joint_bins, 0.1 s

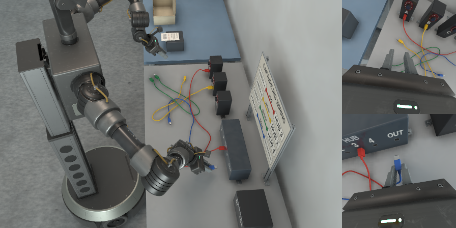R joints 70 70 -113 115 -17 -51 -58, 491 -462 836, 62 -18 -77, -28 -96 0, 15. L joints 98 33 -114 133 -69 -47 -1, 511 199 977, 62 -10 -78, -14 -99 2, 28. Torso joints 774. Base. Camera 68 -1086 2139, 22 59 -78, 94 -35 0

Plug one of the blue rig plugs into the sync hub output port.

127 127 128 125 130 130 127 0 128 128 128 129 127 128 129 64 128 128 128 128
